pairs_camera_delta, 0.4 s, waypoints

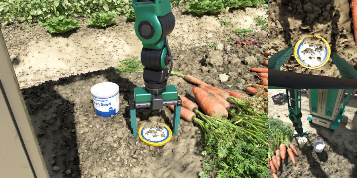R 72 147 711, 4 88 48, 100 -7 5, 128. Camera 585, -4 -88 -48

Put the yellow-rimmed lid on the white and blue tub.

position x=+0 y=+0 z=+1 rotation rx=-0.1 ry=+0.0 rz=+0.0 grip=-19
